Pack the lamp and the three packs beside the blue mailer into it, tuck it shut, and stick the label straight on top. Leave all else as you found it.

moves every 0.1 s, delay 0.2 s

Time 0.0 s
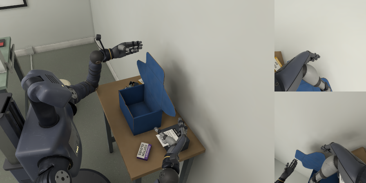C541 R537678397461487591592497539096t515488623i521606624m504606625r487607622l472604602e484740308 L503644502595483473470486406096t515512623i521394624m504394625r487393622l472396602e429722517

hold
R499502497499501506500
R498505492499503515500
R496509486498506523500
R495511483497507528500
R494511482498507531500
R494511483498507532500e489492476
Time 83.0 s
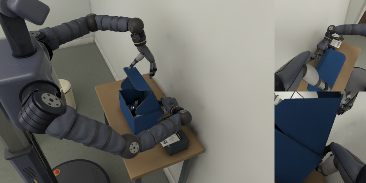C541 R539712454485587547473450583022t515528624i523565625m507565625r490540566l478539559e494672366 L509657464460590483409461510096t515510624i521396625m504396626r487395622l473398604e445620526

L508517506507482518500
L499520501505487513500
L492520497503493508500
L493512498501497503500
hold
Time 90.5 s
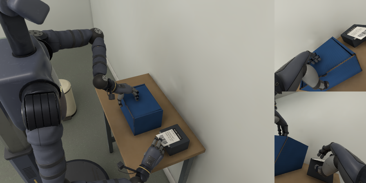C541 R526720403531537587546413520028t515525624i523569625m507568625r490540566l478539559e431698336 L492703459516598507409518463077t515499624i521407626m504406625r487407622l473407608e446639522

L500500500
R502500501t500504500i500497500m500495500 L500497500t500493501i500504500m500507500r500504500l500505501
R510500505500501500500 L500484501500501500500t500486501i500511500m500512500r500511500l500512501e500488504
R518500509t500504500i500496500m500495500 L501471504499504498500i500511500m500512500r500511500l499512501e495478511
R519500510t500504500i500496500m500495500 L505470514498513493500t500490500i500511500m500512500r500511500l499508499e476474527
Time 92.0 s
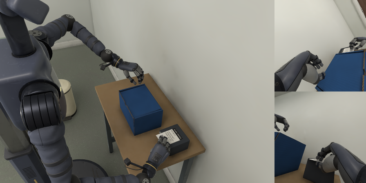C541 R533720407532537587546413520004t515537624i524555625m507557626r490540566l478539559e438698339 L504686482547584472424555534017t515469623i521438625m504438625r487437622l472435609e403629546

Rt500505498i500499499m499496498r500500499 L508498517499515492500t501490497i500505499m500503499
Rt501510497i499498499m499494498r500500497l501500497 L507497514498513493500t500501501i500500501m500499501
Rt501508498i499499499 L504497507i500498501m500498501
Rt501506498i499498499m500493497r500500497 L502499501499502499500
Rt501507498r500500497l501500497
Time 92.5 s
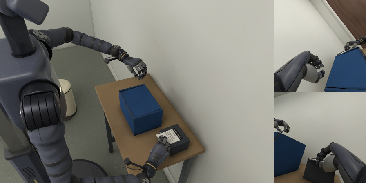C541 R533720407532537587546413520000t515540624i523552625m506557626r490540564l479539558e438698339 L508685491548577457443564551012t516465623i521439625m504439625r487437622l472435609e398646543

Rt501508497i500497499m500492496
R500501499t500508497r500500497 L500499500
R496499498r500500497l500500498
R492496496l500500498
R487493493r500501498l500501498e485499494
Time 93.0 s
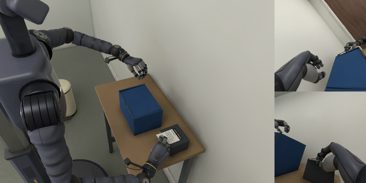C541 R533720407532537587546413520000t515541624i523552624m507557626r490540560l479539554e438698340 L508685491548576456443565551016t515468625i521438626m504438626r487437622l472435609e399647543

R484489491t504508498i499496499
R486483493501500498500t503506498m499495498r499501499
R491477496501500496500t502504499i499497499m499497499r499501499l500501499
R494471498502500495500
R495465499503500495500r500502499
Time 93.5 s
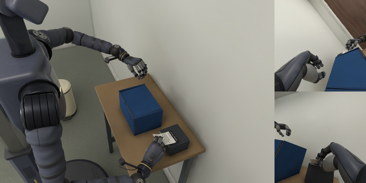C541 R527713404533536587545413519000t514541623i523552625m507554624r490541557l479540552e431698336 L508685491548576456444565551016t515468625i521438626m504438626r487437622l472435609e399647543

R491461504504500496500t503505498m500498499l500501500
R487460510505501497500
R483466521506502499500e483503510
R480474531507502503500e480505518
R478480537507502505500e482503516
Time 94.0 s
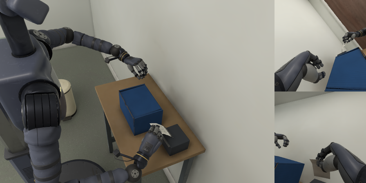C541 R522694406536528589538409513000t514541623i523552625m506554625r490543556l478542551e426696332 L508685491548576456443564551016t515468625i521438626m504438626r487437622l472435609e399647543

R478484539507502506500e487501510
R478489540506502505500e489502513
R479492541505502505500e487504522
R479495542504502504500
R480498542503501502500
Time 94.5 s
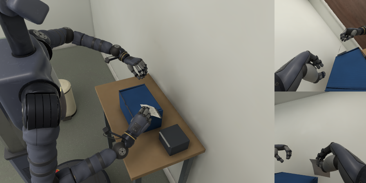C541 R511684427538521590547412501000t514541623i523552625m506554625r490543556l478542551e418698340 L508685491548576456443564551016t515468625i521438626m504438626r487437622l472435609e399647543

R483501540
R485502536t502505499i499496498
R487504530e496500519
R489506526e499500514
R492510521e500500511
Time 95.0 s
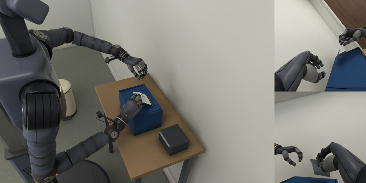C541 R501684450539518590549413497000t514541624i523552624m506554625r490543556l478542551e411699358 L508685491548576456443564551016t515468625i521438626m504438626r487437622l472435609e399647543

R494513516e501500508
R495514511e502501504
R497515506e503501501
R499513503e503501500
R499511502e502500500
